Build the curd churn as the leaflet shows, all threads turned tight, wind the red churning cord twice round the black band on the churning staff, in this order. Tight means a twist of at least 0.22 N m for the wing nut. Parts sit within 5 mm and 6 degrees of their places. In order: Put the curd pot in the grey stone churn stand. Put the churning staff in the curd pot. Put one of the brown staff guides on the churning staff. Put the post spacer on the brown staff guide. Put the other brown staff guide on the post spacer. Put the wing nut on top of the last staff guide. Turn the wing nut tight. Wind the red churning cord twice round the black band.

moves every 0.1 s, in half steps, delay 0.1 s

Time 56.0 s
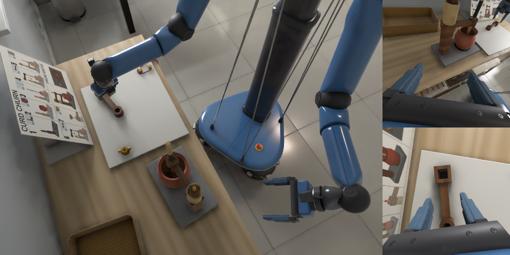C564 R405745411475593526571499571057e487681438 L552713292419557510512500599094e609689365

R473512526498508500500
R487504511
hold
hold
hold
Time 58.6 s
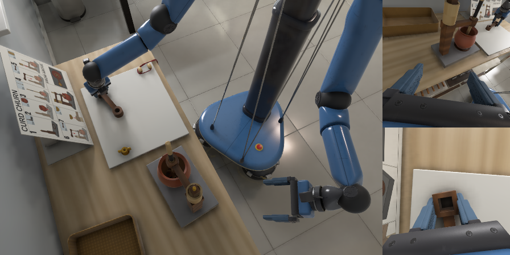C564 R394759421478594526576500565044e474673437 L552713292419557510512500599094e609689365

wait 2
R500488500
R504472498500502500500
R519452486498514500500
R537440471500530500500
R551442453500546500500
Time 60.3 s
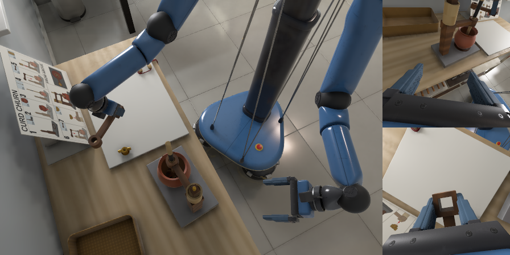C564 R427726376516594531588501453044e475660414 L552713292419557510512500599094e609689365

R550450414500562498500
R550448414500560500500
R550446416498560500500
R550446418498562500500
R548446416498562500500
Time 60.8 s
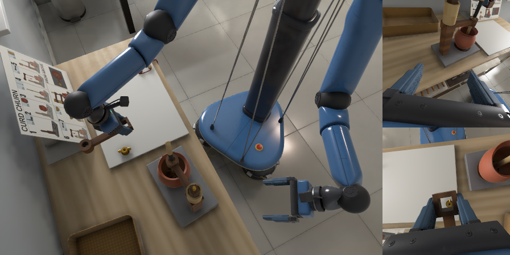C564 R441712352531594517547500412044e475650404 L552713292419557510512500599094e609689365

R548444418500560500500
R550442420500560500500
R551442425498560500500
R553442427498560500500
R553442429500558500500
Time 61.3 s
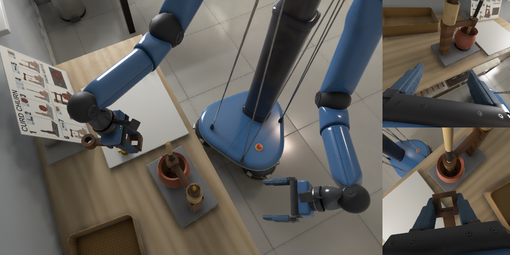C564 R455696330534594497491500400044e480647398 L552713292419557510512500599094e609689365

R555442431500558500500
R561442433500558500500
R564444438500556500500
R570446444498554500500
R575452449498552500500
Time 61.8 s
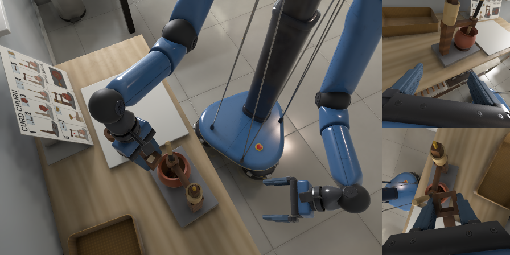C564 R472680311527594479440500420044e489648392 L552713292419557510512500599094e609689365

R578462457500546500500
R578472465500538500500
R558486477500526500500
R537494489500514498500
R516498496500506498500
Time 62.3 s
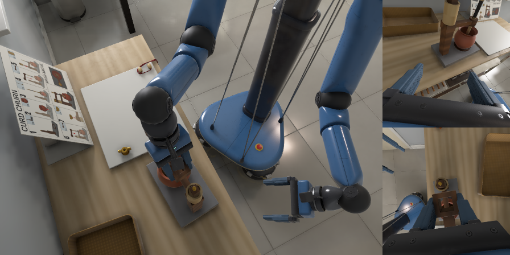C564 R491673302518594471416499446044e502650389 L552713292419557510512500599094e609689365

hold
hold
R500498502
R504498500
R511500491
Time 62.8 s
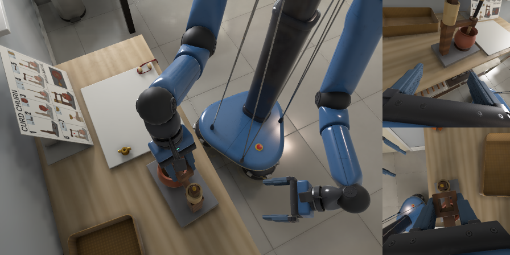C564 R492673302519594470415500447044e503650388 L552713292419557510512500599094e609689365

R520502482498500500500
R531508473494500499500
R537520469494500497500
R526532478
R509540493
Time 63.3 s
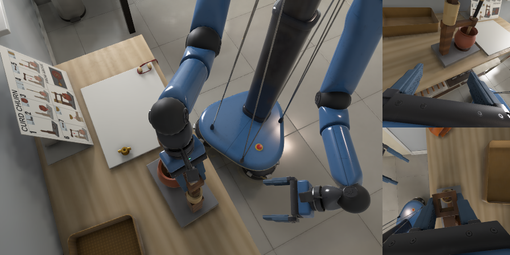C564 R499676295520593468415500447044e506649387 L552713292419557510512500599094e609689365

R502550500
R500554500
R500546498500502500500
R500534500
R502522500
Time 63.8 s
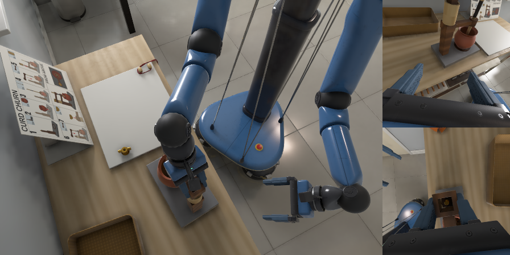C564 R500689294520593468415500448044e508653389 L552713292419557510512500599094e609689365

R500512500
R500506500
hold
hold
hold
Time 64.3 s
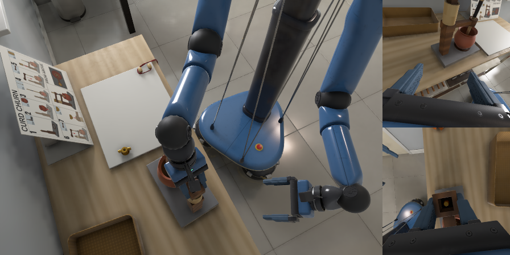C564 R500692295520593468415500448044e508654389 L552713292419557510512500599094e609689365

R502510500
R502520500498500500500
R502524500
R500518500500500500510
R500510500
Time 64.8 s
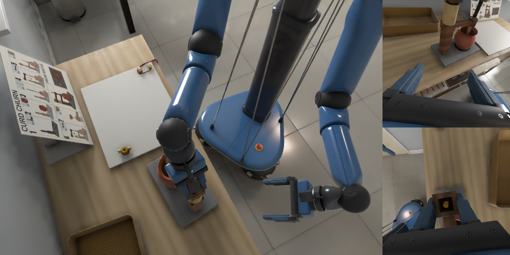C564 R500696295520592467415500448044e508655390 L552713292419557510512500599094e609689365

hold
hold
hold
hold
R500484500
R498466500498498502500
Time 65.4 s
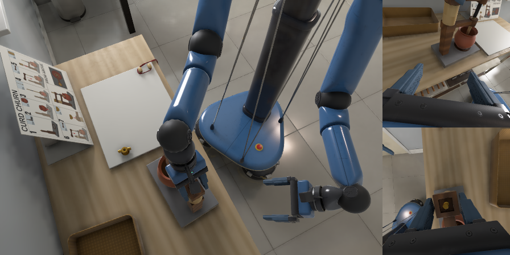C564 R500697295520592467415500448054e508655390 L552713292419557510512500599094e609689365

R494448501491494505500
R485438505485486515500
R457446510475470532500
R428462517469454549500
R411478526476448560500
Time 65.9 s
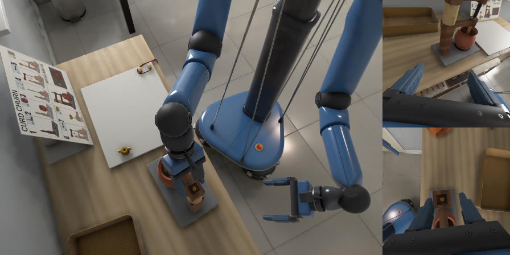C564 R495684295512590458423482438054e507658393 L552713292419557510512500599094e609689365

R405490531484446567500
R406500533494444568500
R412508536504444569500
R418514536512446567500
R424522539520446566500
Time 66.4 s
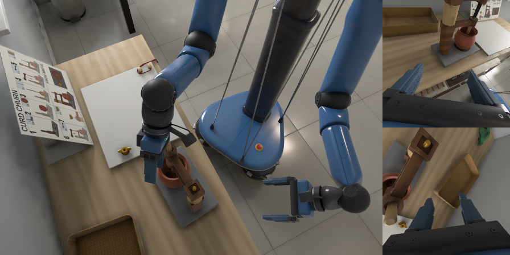C564 R470681304485583446489444418054e504668403 L552713292419557510512500599094e609689365

R430528540526446565500
R436534540530446563500
R442538541537446560500
R448542539541446558500
R454546540543446554500
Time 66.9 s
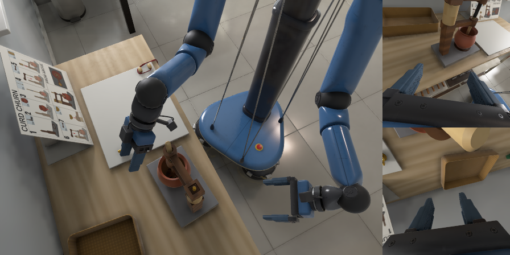C564 R451690315462579453559481421054e503674410 L552713292419557510512500599094e609689365

R458550540547446551500
R464552539552446547500
R468556539554446543500
R472558538556446542500
R476560538557446540503
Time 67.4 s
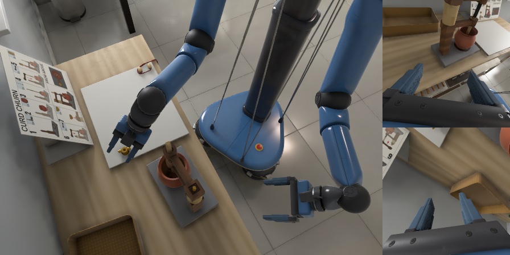C564 R439704326446577465584544468054e504679416 L552713292419557510512500599094e609689365

R480560538559444536500
R484562539561446532500
R488562537562446528500
R491564535564446526500
R490566537564446524500
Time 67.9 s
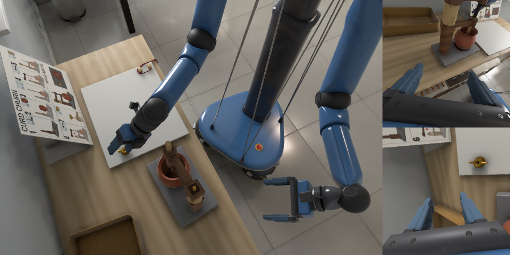C564 R434721336437574477561566543057e506682421 L552713292419557510512500599094e609689365

R493564535564444522500
R495562536564444520500
R497560536565446516500
R497552532557454513500
R498542524547462511500
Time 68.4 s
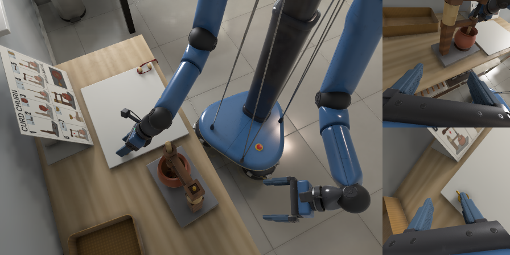C564 R432740346432572488512528595057e507684424 L552713292419557510512500599094e609689365

R498528518534474505500
R499516510520486502500
R499506506508494501500
hold
hold
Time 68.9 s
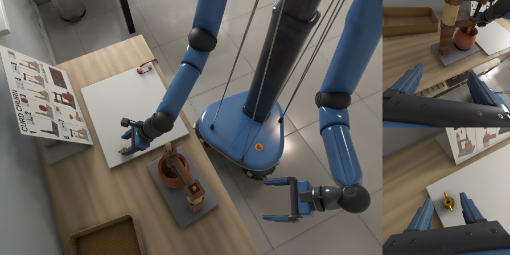C564 R431747350430571492489500599057e507683424 L552713292419557510512500599094e609689365

hold
R494508497
R488518497
R480530498
R476540498
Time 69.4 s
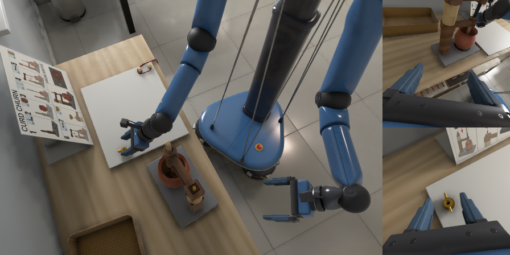C564 R430749350430571492489500599057e506682422 L552713292419557510512500599094e609689365

R484536498
R496526500
R500512500
hold
hold
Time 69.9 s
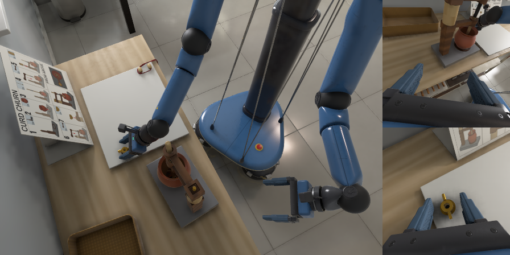C564 R427757350430571492489500599057e502678416 L552713292419557510512500599094e609689365

R502500500500500500460
R500500500500500500460
R500500500500500500460
R500500500500500500460
R500500500500500500465
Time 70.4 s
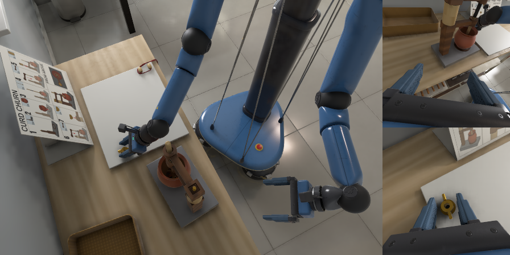C564 R427757349430571492489500599036e502678416 L552713292419557510512500599094e609689365

hold
hold
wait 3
R502484500
R502464498500498500500
R505438492502490500500
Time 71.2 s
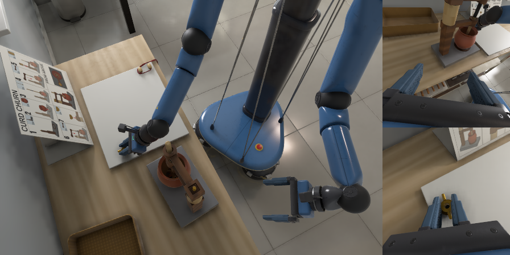C564 R427756349430571492489500599023e502678417 L552713292419557510512500599094e609689365

R509414487502482500500
R516402477500476498500
R519400468500470498500
R520400460500468498500
R522402458500470498500
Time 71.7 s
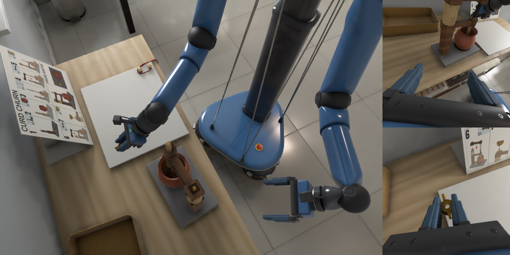C564 R430733344434572480471500596023e507685426 L552713292419557510512500599094e609689365

R526404454500470498500
R531406453500470498500
R535408451500470500500
R541410448500470500500
R549416446500472500500
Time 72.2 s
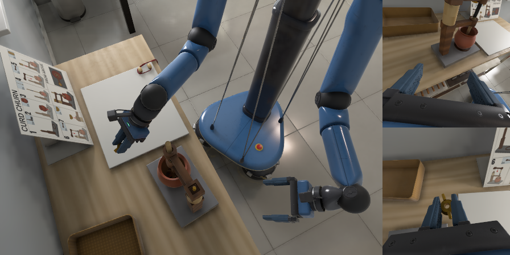C564 R438706331443573462444500583023e507683423 L552713292419557510512500599094e609689365

R555420445498472502500
R564430444498474502500
R573438447498476502500
R585448452498476502500
R593462457498478500500
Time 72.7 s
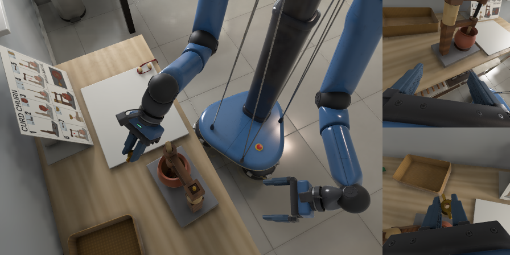C564 R455686316454572448425500566023e508678414 L552713292419557510512500599094e609689365

R594474465498482500500
R591486476498484500500
R570496487498488500500
R543498494500494500500
R518500498
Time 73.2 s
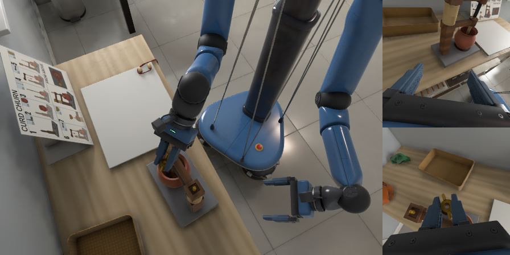C564 R479680308463571440415500553023e515678411 L552713292419557510512500599094e609689365

R504500500
hold
hold
R509498493
R520498484
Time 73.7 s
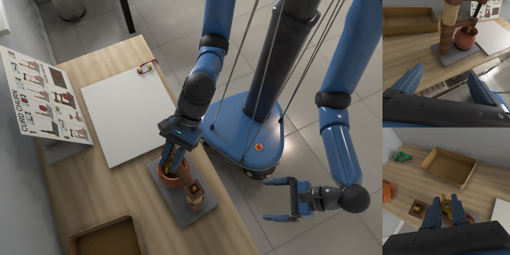C564 R481680307464571440415500552023e516678411 L552713292419557510512500599094e609689365

R533498473
R542500464
R546500460
R548500460
R543502466
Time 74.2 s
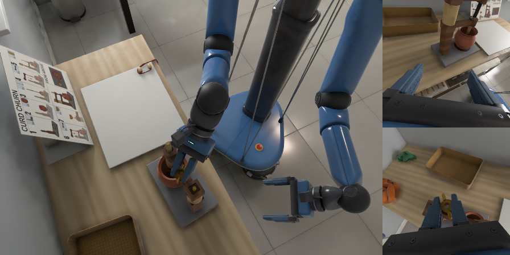C564 R490680299464571440415500552023e520674406 L552713292419557510512500599094e609689365

R535508471502500500500
R520514484
R506518497
R500516500
R500512502
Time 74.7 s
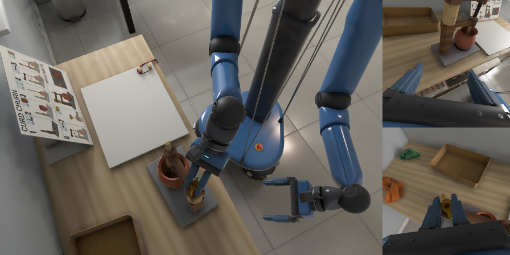C564 R498683293463572441415500552023e523671402 L552713292419557510512500599094e609689365

R500512502
R500512502
hold
hold
R500502500500500500535
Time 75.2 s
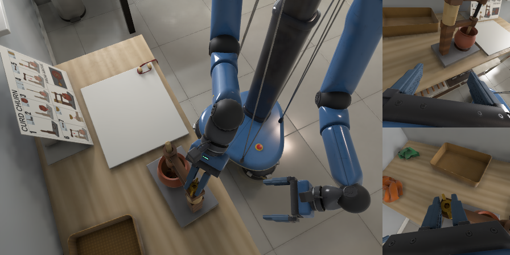C564 R498686293463572441415500552023e523672403 L552713292419557510512500599094e609689365

hold
hold
hold
hold
hold
R498498498
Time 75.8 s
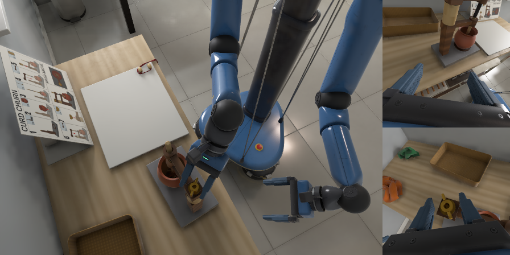C564 R498687293463572441415500552058e523672403 L552713292419557510512500599094e609689365

R483496488498498502500
R468496479
R464498480
R461498490
R457500508
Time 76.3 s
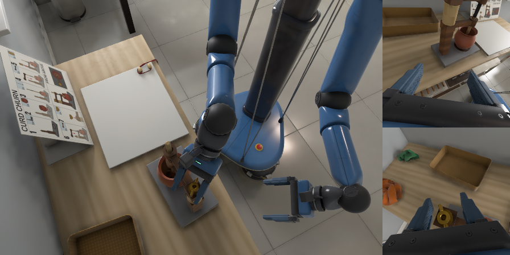C564 R492686289463571440414500552058e521670400 L552713292419557510512500599094e609689365

R453500526
R466500537
R484500543
R511502557
R534502569
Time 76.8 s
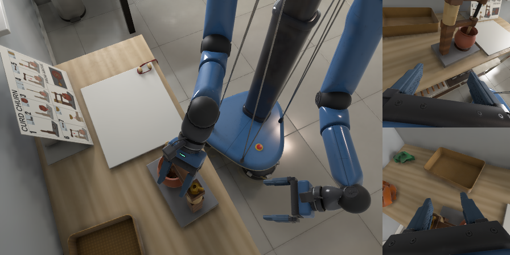C564 R484686296464571439414500551058e517673405 L552713292419557510512500599094e609689365

R543504552
R544502522
R547500492
R549502472
R536502463
